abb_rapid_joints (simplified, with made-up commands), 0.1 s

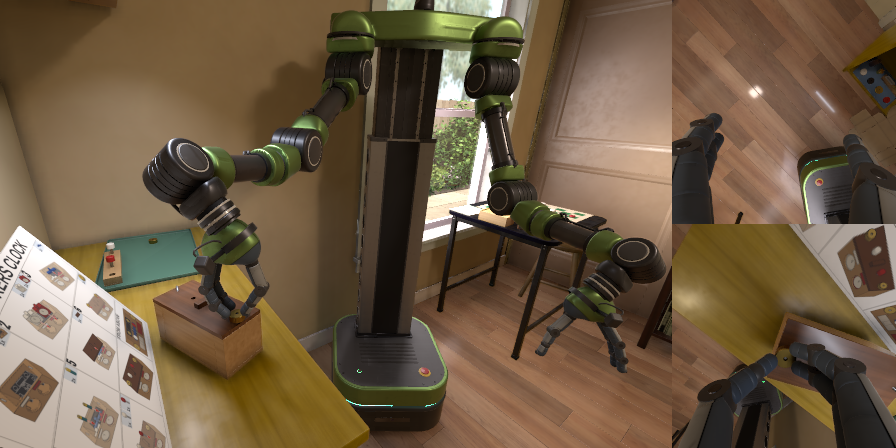R joints 24 53 44 39 -106 81, 702 -425 940, 0 -1 -100, -12 -99 1, 13, tips 0 -16 145, 12 15 147, -12 15 147. L joints 16 22 68 41 -100 58, 613 282 766, 22 -6 -97, -25 -97 0, 126, tips 0 75 145, 12 -74 147, -12 -74 147. Torso joints 615. Base. Camera 1159 -274 1258, -94 2 -34, 1 100 3
T_ROB_R: MoveAbsJ [24.1,53.2,43.6,39.4,-105.9,80.7], v10, fine, tool0;
T_ROB_R: g_MoveTo 13.2;
T_ROB_R: Set_thumb [0.0,-15.6,145.3];
T_ROB_R: Set_index [11.5,14.5,146.7];
T_ROB_R: Set_middle [-11.5,14.8,147.0];
T_ROB_L: MoveAbsJ [16.0,21.9,68.0,40.9,-99.7,58.2], v10, fine, tool0;
T_ROB_L: g_MoveTo 126.1;
T_ROB_L: Set_thumb [0.0,75.2,145.4];
T_ROB_L: Set_index [11.5,-74.1,146.5];
T_ROB_L: Set_middle [-11.5,-74.1,146.5];
Set_torso [615.5];
Set_base [0.0,0.0,0.0];

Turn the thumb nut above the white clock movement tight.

T_ROB_R: MoveAbsJ [24.3,50.6,47.2,40.1,-101.7,87.6], v150, fine, tool0;
T_ROB_R: g_MoveTo 13.0;
T_ROB_R: Set_thumb [0.0,-15.5,145.3];
T_ROB_R: Set_index [11.5,14.3,146.4];
T_ROB_R: Set_middle [-11.5,14.9,146.9];
T_ROB_L: MoveAbsJ [16.0,21.9,68.1,40.9,-99.8,58.3], v10, fine, tool0;
